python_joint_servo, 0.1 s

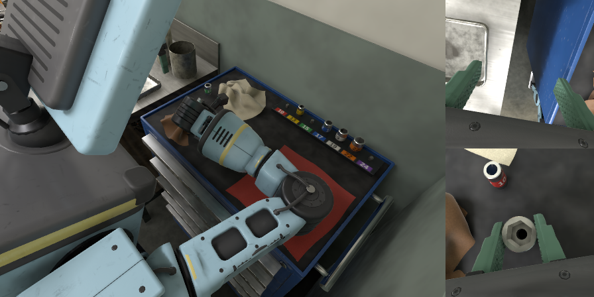R joints 108 17 -86 116 53 -91 83, 477 13 171, 54 13 -83, 24 -97 0, 34. L joints 111 59 -69 98 89 -106 36, 507 361 243, 5 0 -100, -4 -100 0, 88. Torso joints 435. Base. Camera 117 -381 761, 44 45 -78, 73 -69 1
right.servo_j([1.885, 0.304, -1.501, 2.026, 0.922, -1.580, 1.444])
right.gripper.move(0.034)
left.servo_j([1.935, 1.028, -1.212, 1.711, 1.561, -1.849, 0.636])
left.gripper.move(0.088)
torso.move(0.435)
base.move(0.000, 0.000, 0.000)

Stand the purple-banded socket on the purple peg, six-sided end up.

right.servo_j([1.905, 0.311, -1.501, 2.029, 0.943, -1.574, 1.444])
right.gripper.move(0.000)
left.servo_j([1.935, 1.028, -1.211, 1.712, 1.562, -1.849, 0.636])
